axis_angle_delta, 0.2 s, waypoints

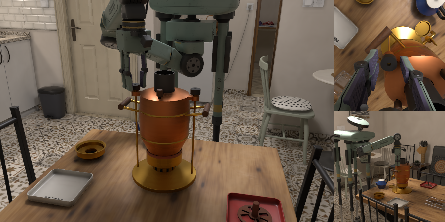R 734 -67 296, 0 0 -100, -73 69 0, 37. Base. Camera 1523 215 522, -91 -22 -35, -23 97 1

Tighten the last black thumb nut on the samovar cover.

position: 0.0 0.0 0.1; rotation: 0.00 0.00 1.00 31.1
base: 0.0 0.0 0.0
